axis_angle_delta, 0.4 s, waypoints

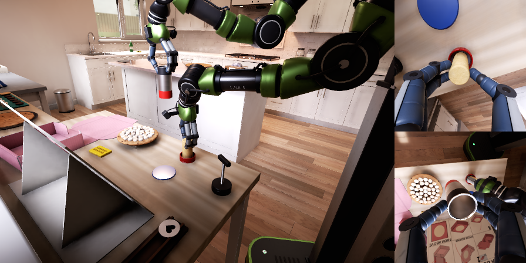R 649 -115 307, -20 11 -97, -84 50 23, 43, tips 0 -30 145, 12 30 146, -12 30 146. L 551 -28 72, -4 2 -100, 48 -87 -4, 28, tips 0 23 145, 12 -23 146, -12 -22 146. Base. Camera 454 615 417, 9 -90 -42, -99 -11 3

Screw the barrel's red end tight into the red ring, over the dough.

right position: 0.0 0.0 0.1; rotation: -0.31 -0.64 -0.70 0.6; gripper: 2.8; thumb: 0.0 1.2 -0.3; index: 0.0 -1.0 -0.2; middle: 0.0 -1.0 -0.2
left position: 0.0 0.0 0.1; gripper: 3.7; thumb: 0.0 0.5 0.0; index: 0.0 -0.5 0.0; middle: 0.0 -0.5 0.0
base: 0.0 0.0 0.0
